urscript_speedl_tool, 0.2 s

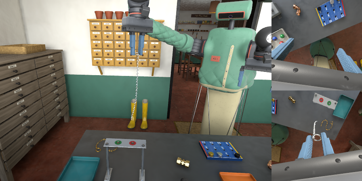R 4 69 655, -2 100 -6, -87 -5 -49, 23. L 540 217 705, 0 100 0, -76 0 65, 110. Camera 551, 1 33 94, 100 -2 0

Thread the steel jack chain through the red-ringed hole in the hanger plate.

speedl(in_tool([0.138, 0.100, 0.005, -0.05, 0.01, -0.01]), a=5) # right
rq_move(211) # right
speedl(in_tool([0.001, -0.002, 0.001, 0.00, 0.00, 0.00]), a=5) # left
rq_move(0) # left
